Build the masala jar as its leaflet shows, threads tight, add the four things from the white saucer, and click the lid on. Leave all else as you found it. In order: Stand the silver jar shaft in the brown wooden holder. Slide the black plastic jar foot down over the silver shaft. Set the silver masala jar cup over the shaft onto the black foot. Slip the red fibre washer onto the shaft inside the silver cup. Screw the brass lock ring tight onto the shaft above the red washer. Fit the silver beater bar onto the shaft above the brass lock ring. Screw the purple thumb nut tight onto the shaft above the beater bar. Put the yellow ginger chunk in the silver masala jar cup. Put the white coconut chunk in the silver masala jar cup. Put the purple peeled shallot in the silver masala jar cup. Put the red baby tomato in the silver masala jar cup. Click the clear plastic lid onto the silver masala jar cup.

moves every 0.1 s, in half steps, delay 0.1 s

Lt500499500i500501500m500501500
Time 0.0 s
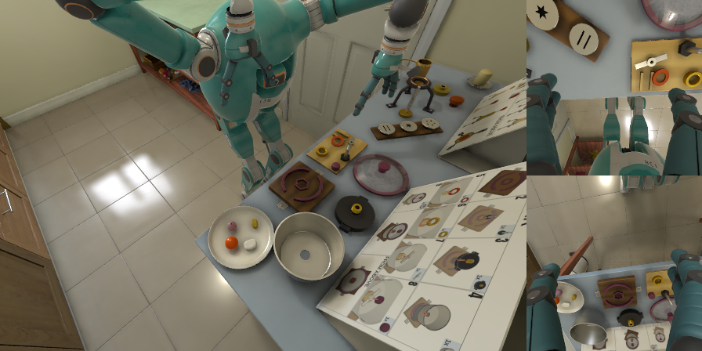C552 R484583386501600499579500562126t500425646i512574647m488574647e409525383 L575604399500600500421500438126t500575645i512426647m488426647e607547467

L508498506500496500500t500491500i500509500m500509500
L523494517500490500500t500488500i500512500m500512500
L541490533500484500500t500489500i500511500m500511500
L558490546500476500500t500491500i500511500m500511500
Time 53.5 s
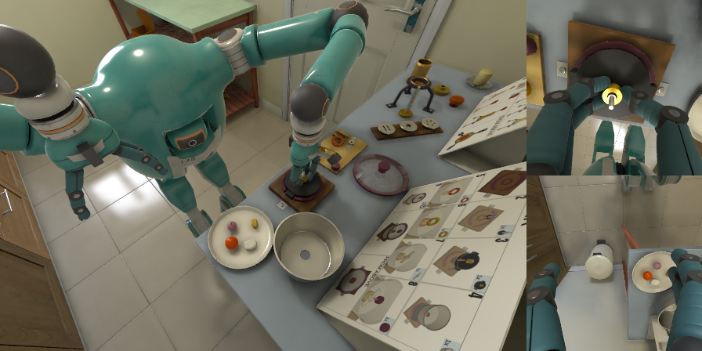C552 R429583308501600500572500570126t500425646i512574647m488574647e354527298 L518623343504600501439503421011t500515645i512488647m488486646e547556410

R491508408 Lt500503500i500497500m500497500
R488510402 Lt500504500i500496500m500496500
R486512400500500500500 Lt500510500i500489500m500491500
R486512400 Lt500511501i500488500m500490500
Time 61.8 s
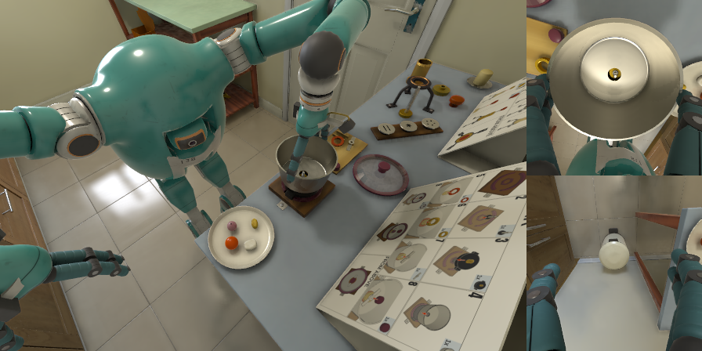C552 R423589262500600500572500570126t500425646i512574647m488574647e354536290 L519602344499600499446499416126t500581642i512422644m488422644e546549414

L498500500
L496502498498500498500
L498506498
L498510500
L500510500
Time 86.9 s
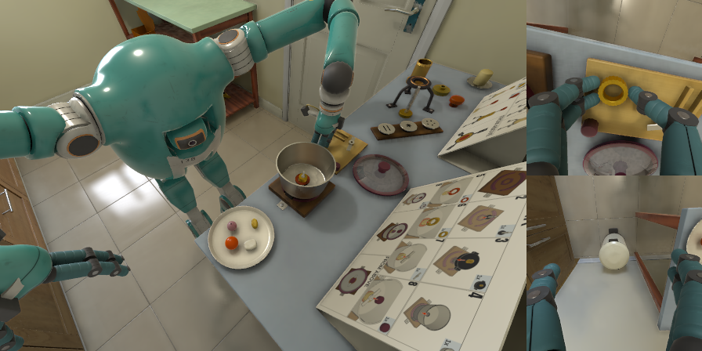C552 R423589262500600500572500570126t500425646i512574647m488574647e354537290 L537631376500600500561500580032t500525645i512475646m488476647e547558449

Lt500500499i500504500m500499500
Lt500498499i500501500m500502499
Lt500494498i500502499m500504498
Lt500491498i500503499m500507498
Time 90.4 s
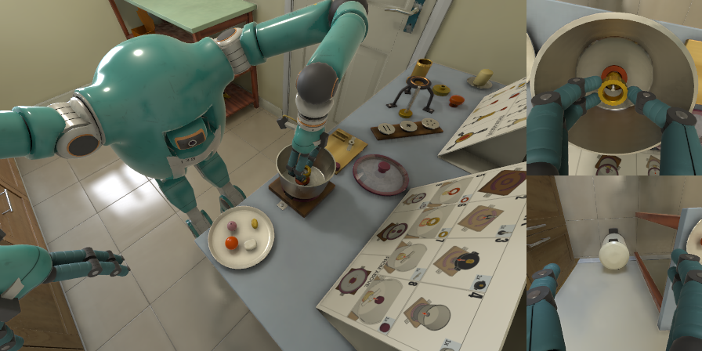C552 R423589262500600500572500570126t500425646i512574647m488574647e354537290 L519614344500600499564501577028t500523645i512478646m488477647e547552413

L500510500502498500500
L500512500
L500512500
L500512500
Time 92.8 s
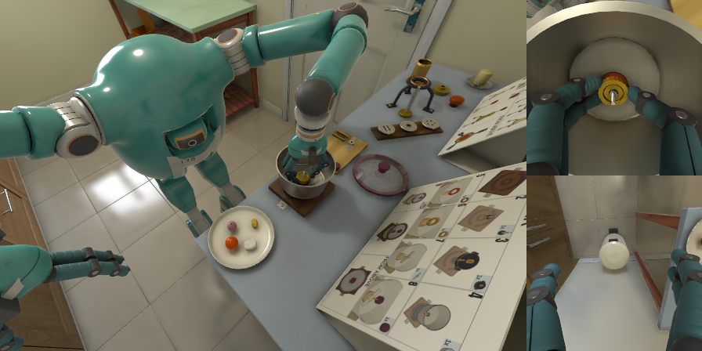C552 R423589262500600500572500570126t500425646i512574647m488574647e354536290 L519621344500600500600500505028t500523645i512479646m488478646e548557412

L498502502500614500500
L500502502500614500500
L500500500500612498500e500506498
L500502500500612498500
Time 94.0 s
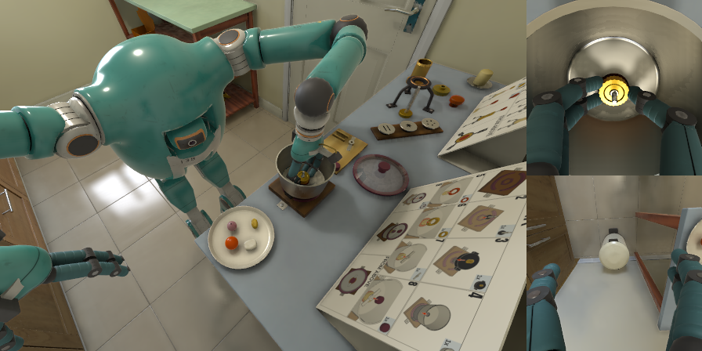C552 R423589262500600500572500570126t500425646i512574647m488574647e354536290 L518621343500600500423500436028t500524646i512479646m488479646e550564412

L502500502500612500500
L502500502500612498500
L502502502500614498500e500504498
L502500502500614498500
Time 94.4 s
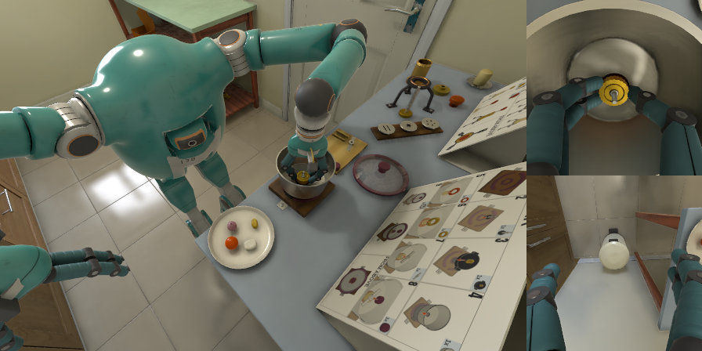C552 R423589262500600500572500570126t500425646i512574647m488574647e354537290 L518621343500600500400500503028t500524646i512479646m488479646e550566411

L502500502500612500500
L502500502500612500500
L502500502500612498500
L502500502498612498500e500506500
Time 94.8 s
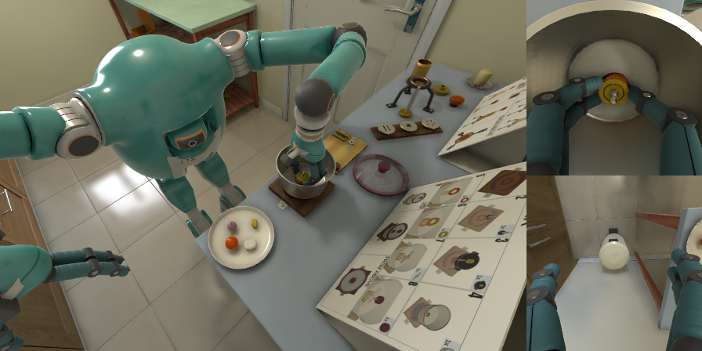C552 R423589262500600500572500570126t500425646i512574647m488574647e354537290 L518621344500600500443500582028t500523646i512479646m488478647e550568411

L502500502500612500500
L502500500500606500500
L502500500500578500500
L502500500500544500500e500496502
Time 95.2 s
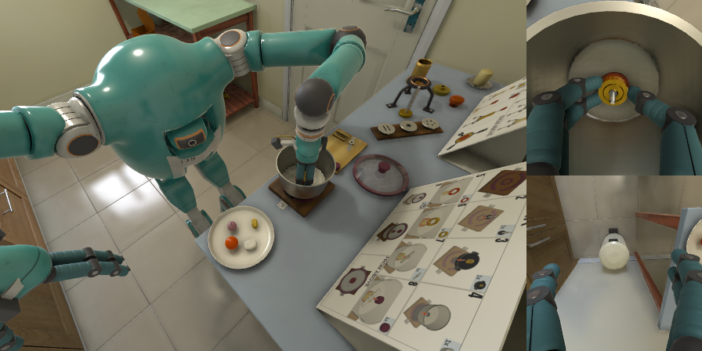C552 R423589262500600500572500570126t500425646i512574647m488574647e354536290 L518621344500600500517500598028t500523646i512479646m488478647e550570411

L502500500500520500500
hold
hold
L502496500500498498500t500492497i500505498m500506498
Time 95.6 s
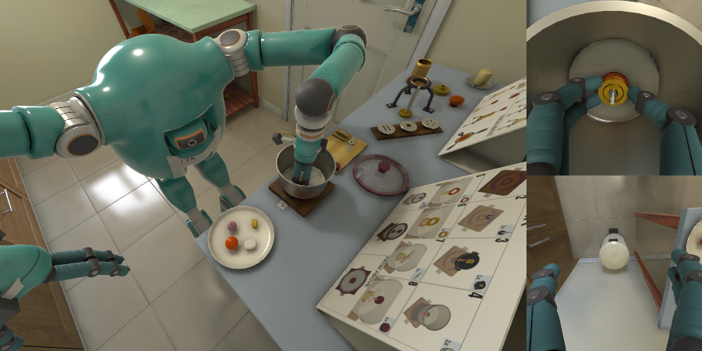C552 R423589262500600500572500570126t500425646i512574647m488574647e354536290 L518621344499600500531500595028t500523646i512479646m488478647e550569411

L502494500t500497499i500502499m500502499
Lt500501500i500499500m500499500
L500496500t500502500i500498500m500498500
Lt500503500i500497500m500498500
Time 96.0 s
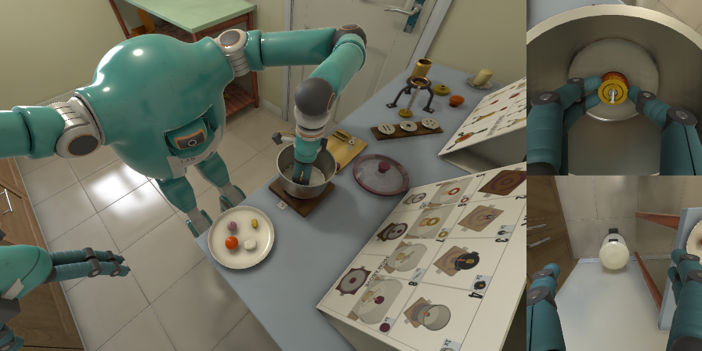C552 R423589262500600500572500570126t500425646i512574647m488574647e354536290 L519621344500600500530500595030t500524646i512477646m488476647e550569411

L500498500500492500500
L500500500500456500500i500499500
L500500500500418500500
L498500500498398502500
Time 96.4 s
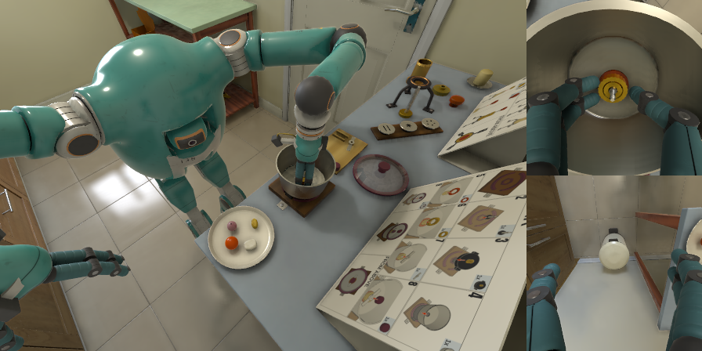C552 R423589262500600500572500570126t500425646i512574647m488574647e354536290 L519620344501600500517500599034t500526646i512475646m488475647e550568411

L498500500498394502500
L500502500500394500500e500488504
L500500500500394500500
L500498500500394502500
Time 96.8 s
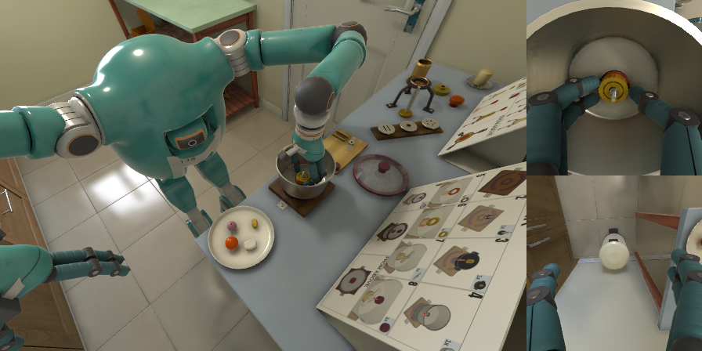C552 R423589262500600500572500570126t500425646i512574647m488574647e354536290 L519620344500600500444501583035t500527646i512475646m488475647e550567411

L500500500500394502500
L502500500500394500500e498488500
L500500500500394500500
L500500500500394500500
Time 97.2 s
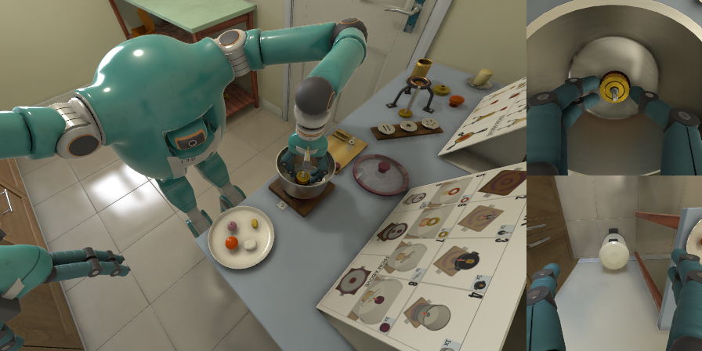C552 R423589262500600500572500570126t500425646i512574647m488574647e354537290 L519620344501600500400501510035t500527646i512475646m488475647e550565411

L500500500500394502500
L500500500498394502500e498490502
L500500500500394500500
L500500500500394500500
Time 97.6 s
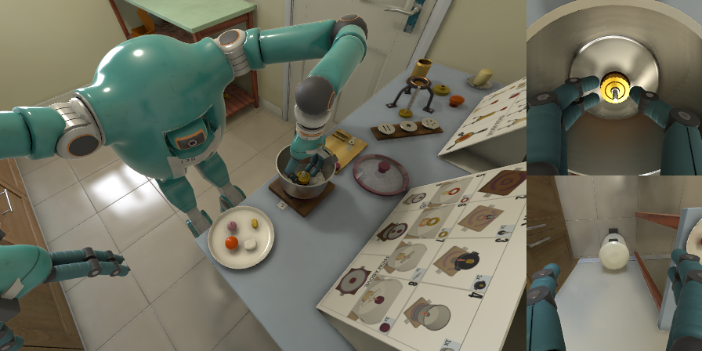C552 R423588262500600500572500570126t500425646i512574647m488574647e354537290 L519620344500600499423500437035t500527646i512475646m488475647e550564412

L500502500500394500500e498488500
L500500500500394500500
L500498500500394502500
L500500500500394502500
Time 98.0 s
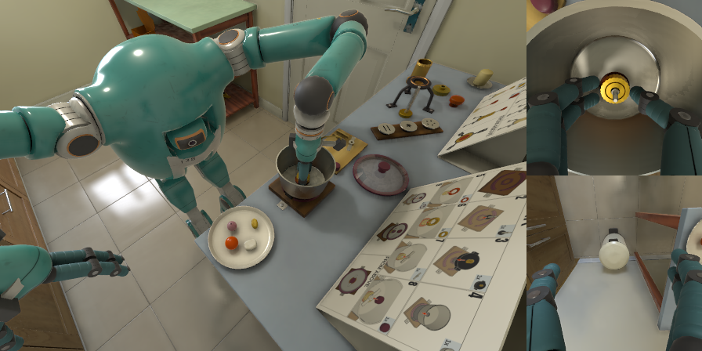C552 R423589262500600500572500570126t500425646i512574647m488574647e354537290 L519620344501600500480500402035t500527646i512475646m488475647e549561412

L502500500500394500500e498490500
L500500500500394500500
L500500500500394500500
L500502500500394502500e496488500
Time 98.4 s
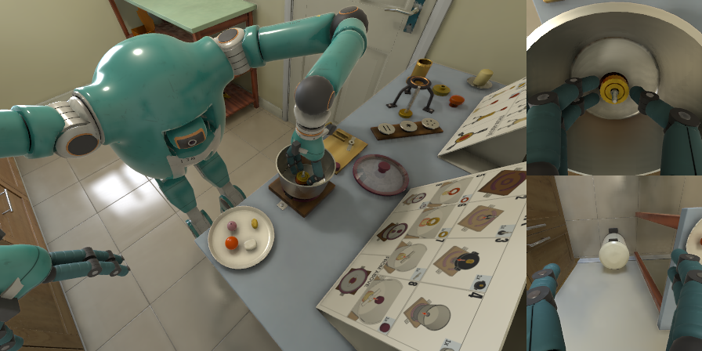C552 R423588262500600500572500570126t500425646i512574647m488574647e354536290 L519620344500600500563500422035t500527646i512475646m488475647e549560412

L500500498498394502500
L500498500500394500500
L500500500500394500500
L500500500500394500500e496486500
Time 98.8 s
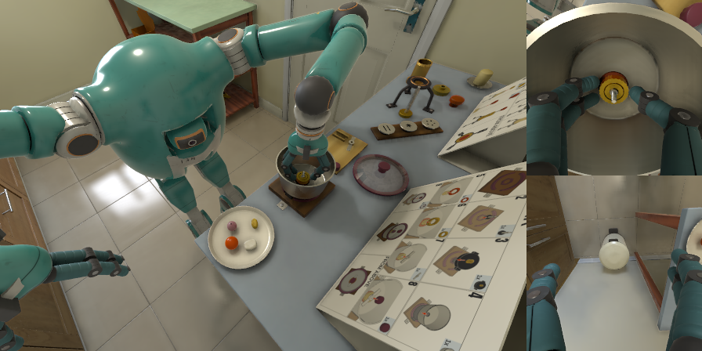C552 R423589262500600500572500570126t500425646i512574647m488574647e354536290 L519620344500600500599500489035t500527646i512475646m488475647e548557412

L500500500500394502500
L500500500500394502500
L500500500500400500500
L500500500500436500500
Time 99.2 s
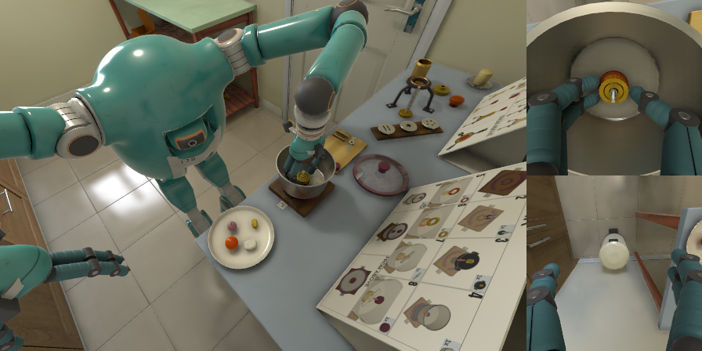C552 R423589262500600500572500570126t500425646i512574647m488574647e354537290 L519620344500600500584500555035t500527646i512475646m488475647e548555412

hold
hold
L500500500500500500500
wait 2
Lt500495500i500504500m500505500
Lt500494500i500505500m500506500
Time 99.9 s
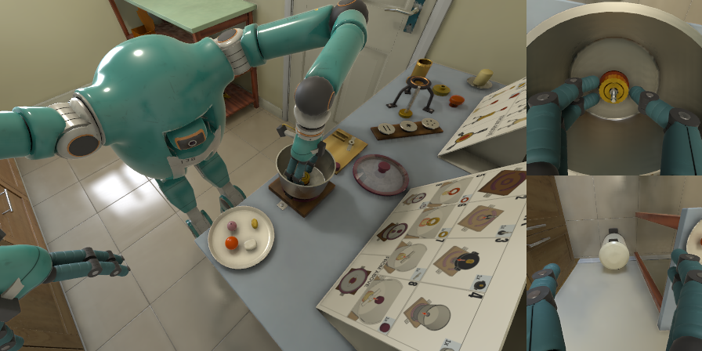C552 R423589262500600500572500570126t500425646i512574647m488574647e354537290 L519620344500600500565500576035t500527646i512475646m488475647e547555412

Lt500494500
Lt500500499i500505500m500501499
Lt500492497i500504499m500506498
Lt500479491i500514495m500516494
Lt500468485i500522491m500524491
Lt500466483i500525489m500526489
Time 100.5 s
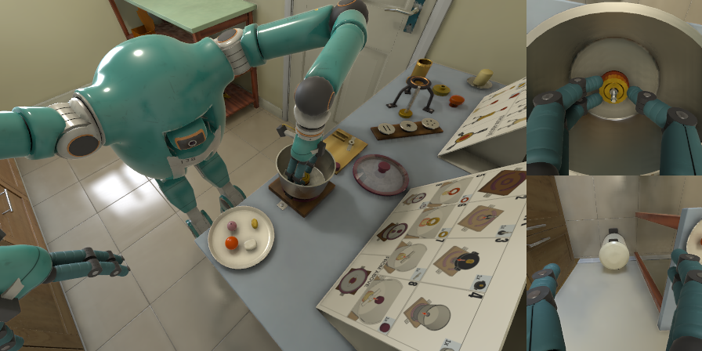C552 R423589262500600500572500570126t500425646i512574647m488574647e354537290 L519620344500600500565500576028t500524645i512479647m488479647e547555412

Lt500468484m500526489
Lt500471486i500524490
Li500521491m500522490
Lt500475486m500523490
L500504502500508500500
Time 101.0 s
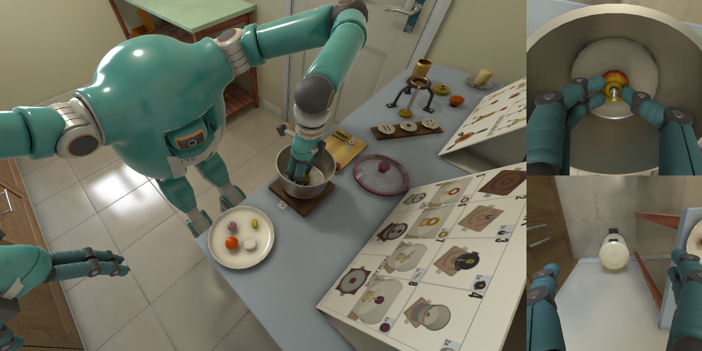C552 R423589262500600500572500570126t500425646i512574647m488574647e354537290 L519620343500600500565500576016t500516643i512482646m488482646e547554412

L500504502500546500500
L500504502500588500500e502508500
L500504500500608500500
L500504502500612498500
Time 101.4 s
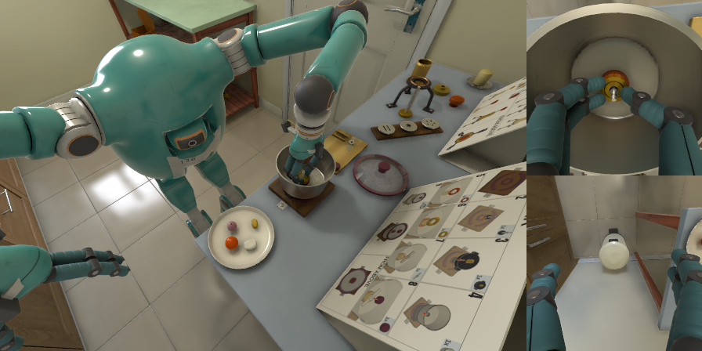C552 R423589262500600500572500570126t500425646i512574647m488574647e354537290 L518620344500600500586500551016t500516643i512482646m488482646e548555412

L500504502500614498500e502510498
L502504502502614500500
L502504502502614500500
L502504502500614498500
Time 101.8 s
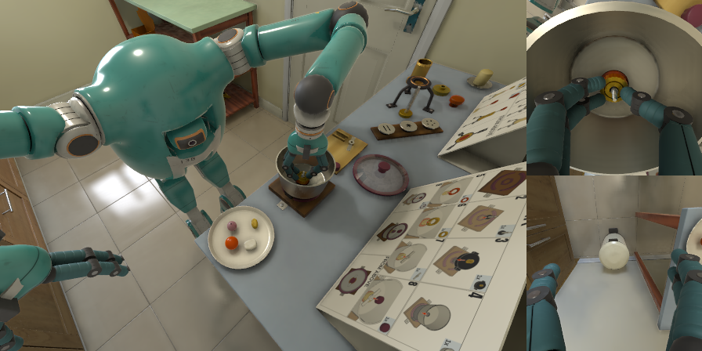C552 R423588262501600500572500570126t500425646i512574647m488574647e354536290 L518620343500600500596500472016t500516643i512482645m488482646e548557412

L500504502500614498500e502508500
L500504502500614498500
L502504502500614498500
L502504502500612498500
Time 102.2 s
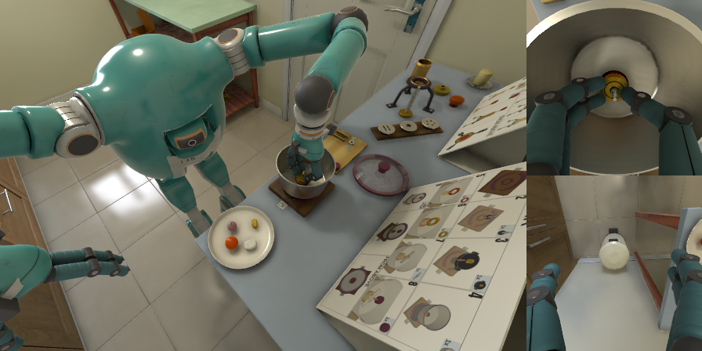C552 R423588262500600500572500570126t500425646i512574647m488574647e354536290 L518620344500600500543500410016t500516643i512482645m488482646e549560412

L502504500500612498500e502508500
L502504500500614498500
L502504502500614498500
L500504502502612498500
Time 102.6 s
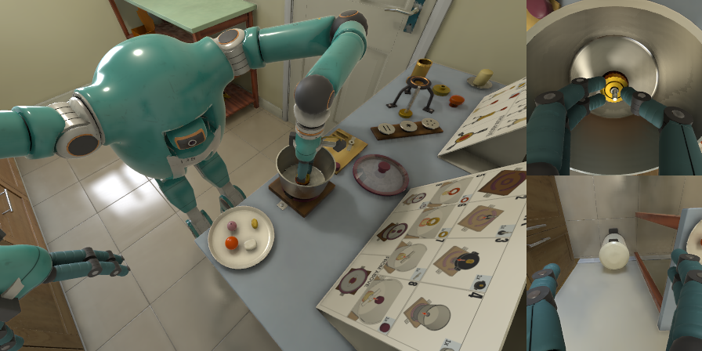C552 R423589262500600500572500570126t500425646i512574647m488574647e354536290 L518620344500600499463500407016t500516643i512482645m488483646e549562412

L500504500502612500500e502506500
L502504500500612500500
L502504502500602498500
L500504502500590498500
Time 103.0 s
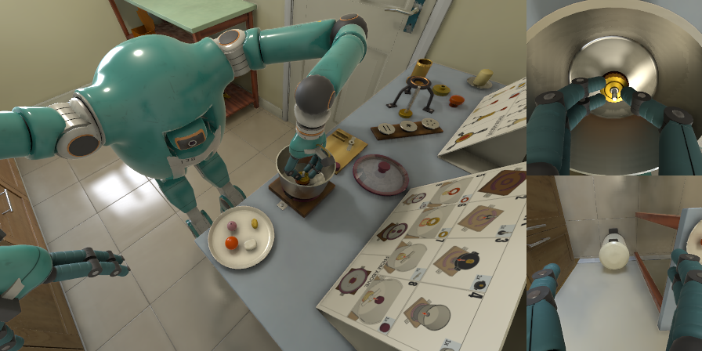C552 R423589262500600500572500570126t500425646i512574647m488574647e354537290 L519620344500600499407500464016t500516643i512482645m488483646e550564412

L500504500502584500500
L500504500502584500500
L500504502500584498500e500502500
L500504502500584498500
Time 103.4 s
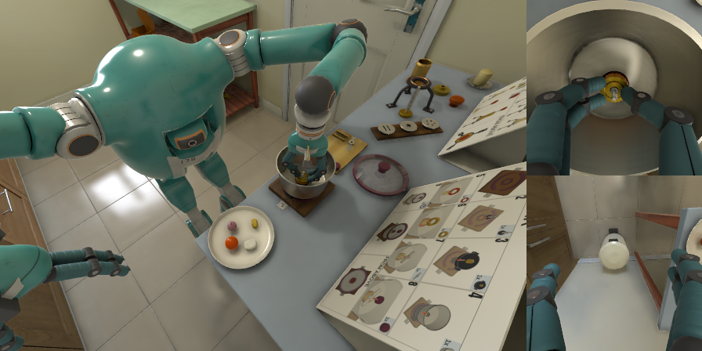C552 R423589262500600500572500570126t500425646i512574647m488574647e354537290 L519620344500600500404500527016t500516643i512482645m488482646e550566411

L500504502500584498500
L502504500500584500500
L502504500500584500500
L500504500500584498500
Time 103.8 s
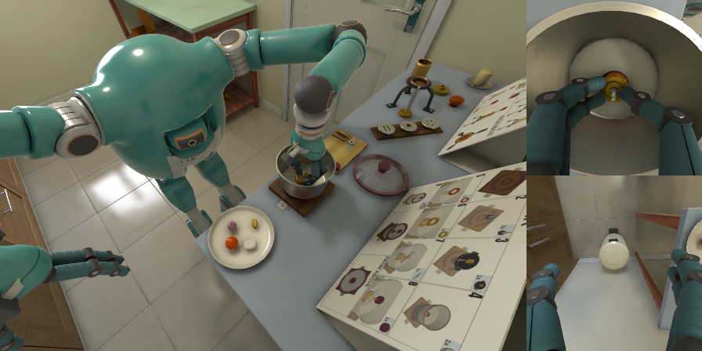C552 R423589262500600500572500570126t500425646i512574647m488574647e354536290 L518620344500600500437500578016t500516643i512482646m488482646e550567411

L500504502500584498500e500500500
L500504502500584500500
L500502500500584500500
L500502500500578498500
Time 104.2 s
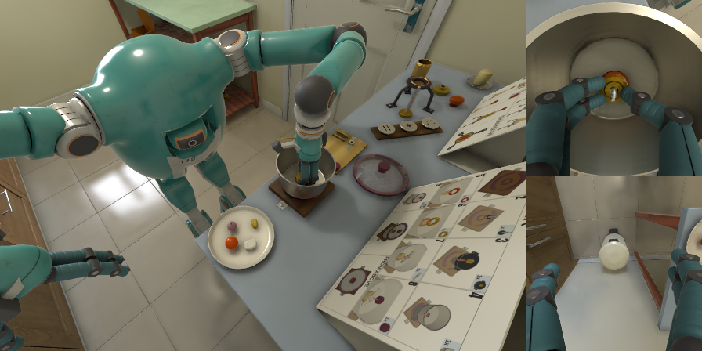C552 R423589262500600500572500570126t500425646i512574647m488574647e354537290 L519620344500600499494501600016t500516643i512482646m488482646e550568411

L500502502500550498500
L500502502
L500500500500500500500
hold
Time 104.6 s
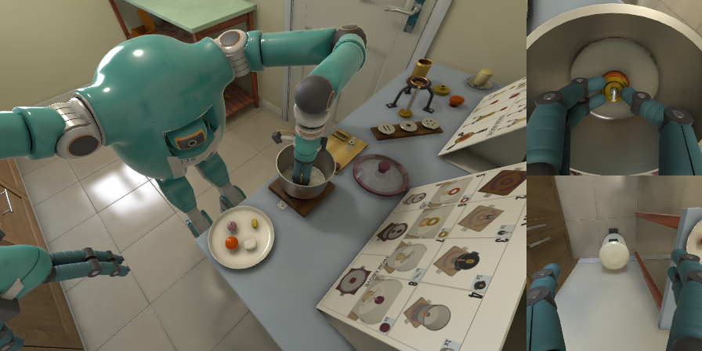C552 R423589262500600500572500570126t500425646i512574647m488574647e354537290 L519620343500600499531500595016t500516643i512482646m488482646e550569411

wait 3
L500502500t500474486i500522490
L500506502500498500500t500479489i500518492m500519492
Lt500493497i500507497m500507497
Lt500507502i500495501m500495501
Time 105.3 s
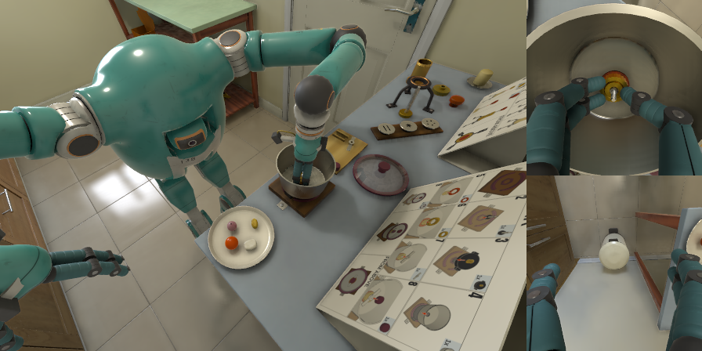C552 R423588262500600500572500570126t500425646i512574647m488574647e354537290 L519620344500600499529501596016t500516643i512482646m488482646e550569411

Lt500511503i500492501m500492501
Lt500513503i500491501m500491501
Lt500515504i500493501
L500506502502494502500t500515503i500498500m500498500
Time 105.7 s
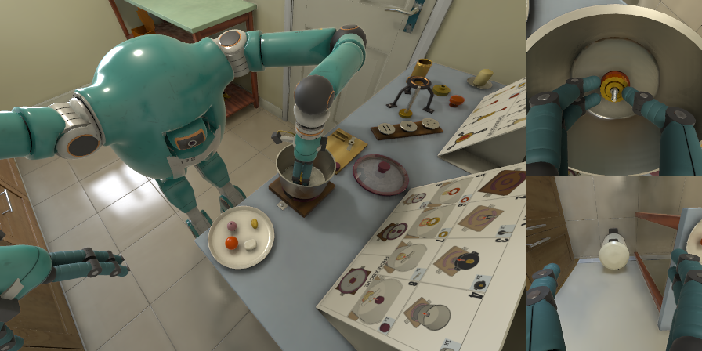C552 R423589262500600500572500570126t500425646i512574647m488574647e354537290 L518620343500600499529501596024t500518643i512476646m488476646e550569411

L500506502502464502500t500514503
L500502500500430500500t500502500i500501500
L500500500500414500500t500496500m500501500
L500500500500412500500t500494499
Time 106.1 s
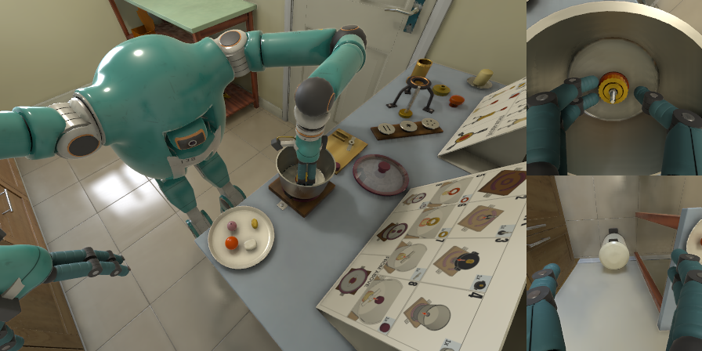C552 R423589262500600500572500570126t500425646i512574647m488574647e354537290 L518621344500600500495500600041t500532646i512474646m488474647e550569411

L500500500500412500500e498488500
L500500500500412500500
L500498500498410500500
L500500500500416500500
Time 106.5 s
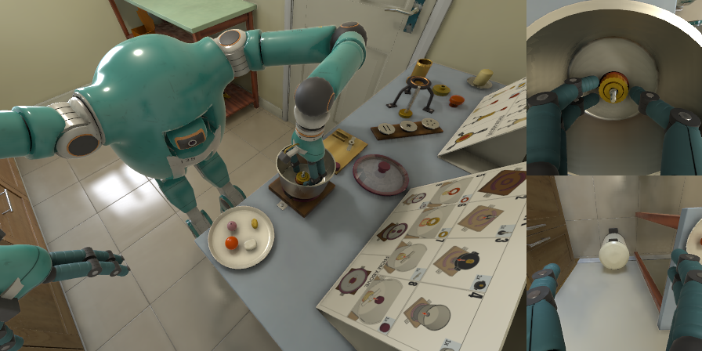C552 R423588262500600500572500570126t500425646i512574647m488574647e354536290 L518621344500600500435500576035t500527645i512474646m488474647e550567411

L500500500500448500500
L500500500500480500500
hold
hold
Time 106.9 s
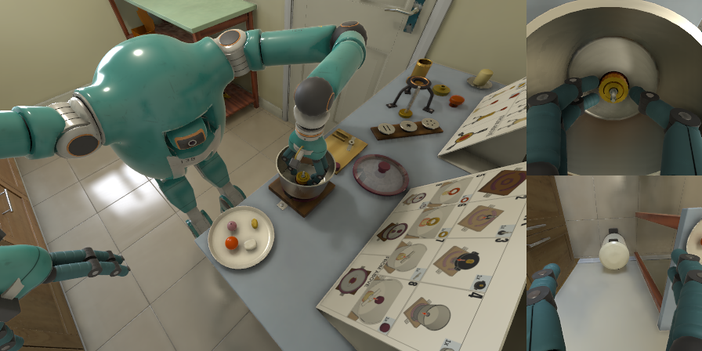C552 R423589262500600500572500570126t500425646i512574647m488574647e354536290 L518621344500600500414500552035t500527645i512474646m488474647e550567411

L500500498t500496500i500504500m500504500
Lt500495500i500505500m500505500
L500500498m500505500
Lt500501500i500505500m500505500
Lt500488496i500509497m500509497
Lt500475489i500518493m500518493
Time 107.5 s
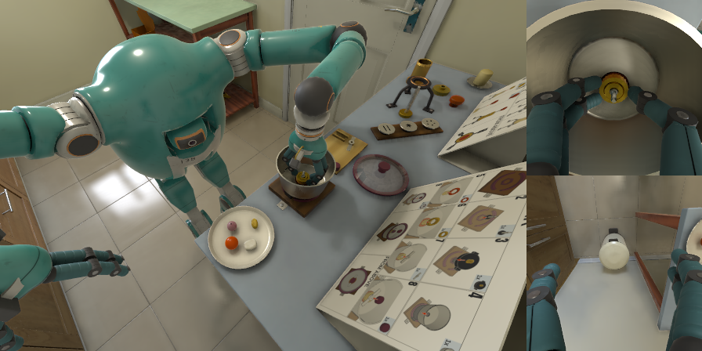C552 R423589262500600500572500570126t500425646i512574647m488574647e354536290 L519621343500600500414500552030t500526646i512478647m488478647e550567411

Lt500465482i500524489m500524489
L500500500t500467483i500523490
Lt500470486i500523491m500523491
Lt500477489i500519492m500520492
Lt500476488i500520492
L500506500500504500500
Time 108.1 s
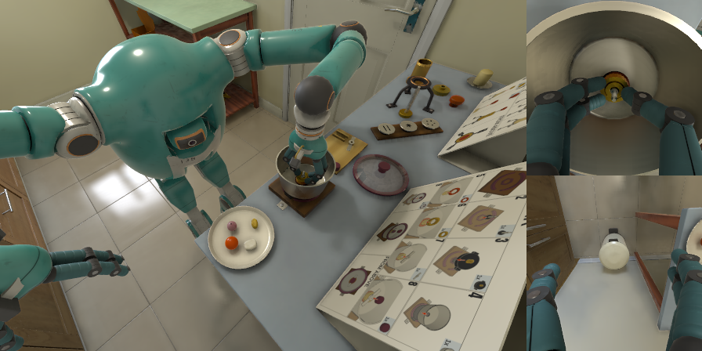C552 R423589262500600500572500570126t500425646i512574647m488574647e354536290 L518620343500600500414500552017t500517643i512483645m488483645e550567411

L500506500500520500500t500475487i500521491m500521491
L500506500500538500500
L500506500500548500500e500500500
L500506502500550500500
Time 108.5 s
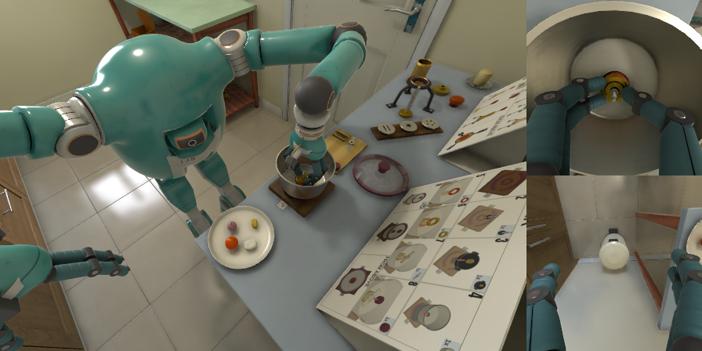C552 R423589262500600500572500570126t500425646i512574647m488574647e354536290 L518620343500600500422501563017t500517643i512483645m488483645e550567411

L500506502502552500500
L500506502502552500500
L500506502500552500500
L500506500500548500500
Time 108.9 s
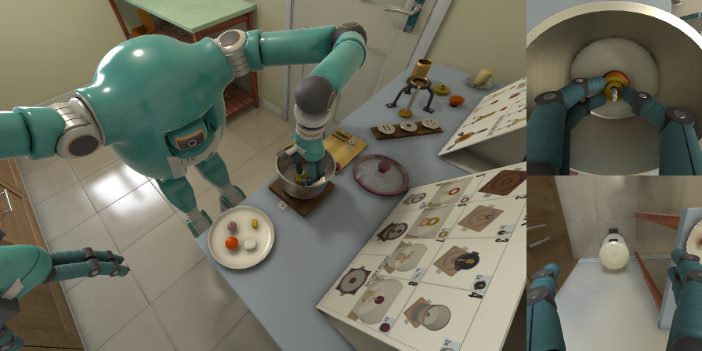C552 R423589262500600500572500570126t500425646i512574647m488574647e354537290 L519620343500600500452500588017t500517643i512482645m488483645e550567411

L500506500500532500500
L498506500500516500500
hold
hold
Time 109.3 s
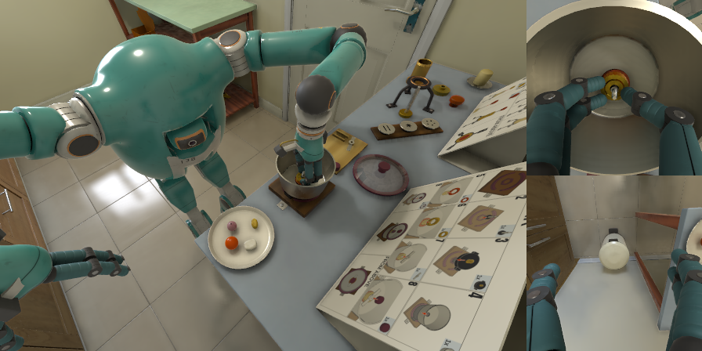C552 R423589262500600500572500570126t500425646i512574647m488574647e354537290 L519620343500600500468500595016t500516642i512481646m488484645e550568411

L498506500500528500500
L496506500500546500500
L496506500500536500500
hold
